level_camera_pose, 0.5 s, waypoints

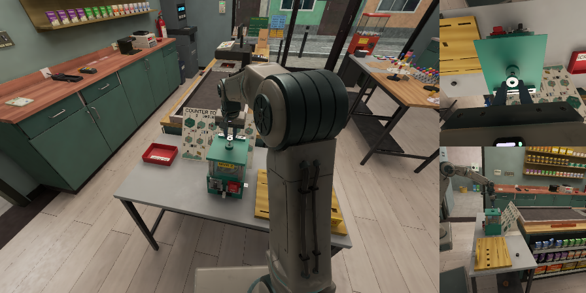R 44 455 580, 4 98 17, -98 0 22, 23. Base. Head -1 41. Camera 734, 0 66 75, 100 0 0
R511614395504598517402500522023 B500500500 E500500

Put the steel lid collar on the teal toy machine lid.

R511616395504598517402500522000 E499500
